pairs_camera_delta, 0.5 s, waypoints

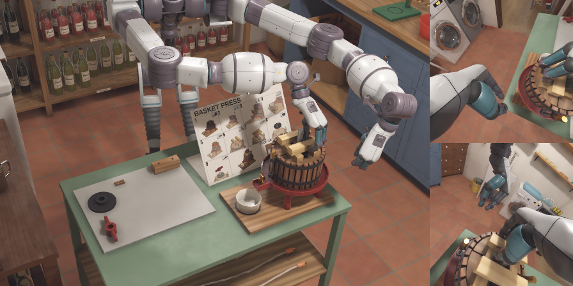R 337 -2 1925, -4 80 60, 48 55 -69, 25, tips 22 34 153, 30 80 154, 6 80 154. L 490 51 1894, -18 35 92, 30 -87 39, 3, tips 21 -41 153, 24 -76 155, 9 -54 93. Base. Camera 1449, 3 -78 -62

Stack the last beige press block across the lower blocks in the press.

R: position x=+1 y=-19 z=-15 grip=+11 thumb thumb_x=+0 thumb_y=-6 thumb_z=+0 index index_x=+0 index_y=+7 index_z=+0 middle middle_x=+0 middle_y=+6 middle_z=+0 | L: position x=+0 y=+0 z=+0 grip=+1 thumb thumb_x=+0 thumb_y=+0 thumb_z=+0 index index_x=+0 index_y=+0 index_z=+0 middle middle_x=+0 middle_y=-1 middle_z=-1 | base forward=+0 left=+0 turn_left=+0.0
